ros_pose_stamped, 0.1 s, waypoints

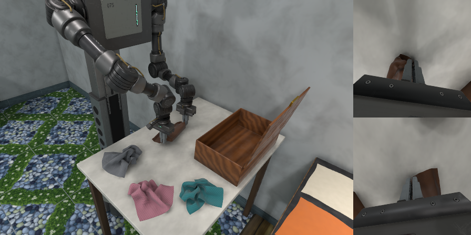R 428 -18 26, 2 1 -100, -99 -14 -2, 5. L 398 192 25, 2 0 -100, 99 14 2, 4. Base. Camera 1098 -664 822, -55 61 -57, 72 69 4
right_pose: {position: {x: 0.4279, y: -0.0182, z: 0.0258}, orientation: {x: -0.756, y: 0.655, z: -0.004, w: 0.008}}
right_gripper: {position: 0.0047}
left_pose: {position: {x: 0.3985, y: 0.1921, z: 0.0253}, orientation: {x: 0.654, y: 0.756, z: 0.005, w: 0.009}}
left_gripper: {position: 0.0044}
base: {forward: 0.0000, left: 0.0000, turn_left: 0.000}

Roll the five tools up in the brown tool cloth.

right_pose: {position: {x: 0.4316, y: -0.0129, z: 0.0438}, orientation: {x: -0.752, y: 0.659, z: -0.010, w: 0.021}}
right_gripper: {position: 0.0061}
left_pose: {position: {x: 0.4041, y: 0.1965, z: 0.0418}, orientation: {x: 0.653, y: 0.757, z: 0.001, w: 0.000}}
left_gripper: {position: 0.0000}
